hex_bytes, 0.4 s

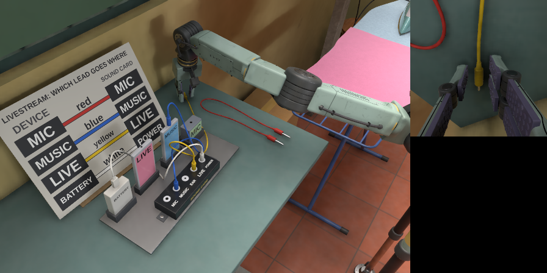R -58 783 999, -7 99 16, -94 -1 -35, 27. Base. Camera 810, 1 71 71, 100 -1 0

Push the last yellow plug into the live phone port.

80C7FE8458087E87FFFFF800800800
